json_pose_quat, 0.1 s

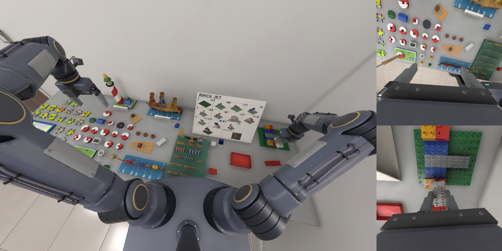R 440 -552 94, 1 0 -100, 0 -100 0, 31. L 415 454 398, 0 0 -100, 0 -100 0, 110. Base. Camera 44 3 805, 56 3 -83, 6 -100 0
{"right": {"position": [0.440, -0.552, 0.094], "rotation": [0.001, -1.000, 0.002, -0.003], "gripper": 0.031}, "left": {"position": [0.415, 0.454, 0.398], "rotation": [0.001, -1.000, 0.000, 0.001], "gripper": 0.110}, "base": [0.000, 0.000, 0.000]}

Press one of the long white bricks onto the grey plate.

{"right": {"position": [0.494, -0.542, 0.091], "rotation": [0.001, -0.999, 0.041, -0.003], "gripper": 0.000}, "left": {"position": [0.416, 0.454, 0.398], "rotation": [0.000, -1.000, 0.000, 0.001]}}
